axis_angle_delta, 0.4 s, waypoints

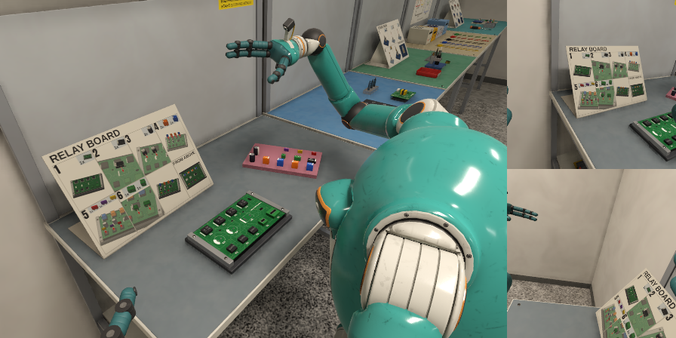R 434 -134 452, 32 94 -7, 91 -29 28, 126, tips 0 -75 146, 12 73 147, -12 73 147. L 349 478 326, 76 -64 -7, -64 -77 6, 126, tips 0 75 145, 12 -74 147, -12 -74 147. Base. Camera 61 555 664, 40 -74 -55, -88 -47 -1

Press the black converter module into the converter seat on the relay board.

right position: -1.1 -4.2 -1.9; rotation: -0.51 0.86 -0.06 4.9; gripper: 9.8; thumb: 0.0 1.6 0.0; index: 0.0 -1.9 0.0; middle: 0.0 -1.9 0.0
left position: 0.0 0.0 0.0
base: 0.0 0.0 0.0
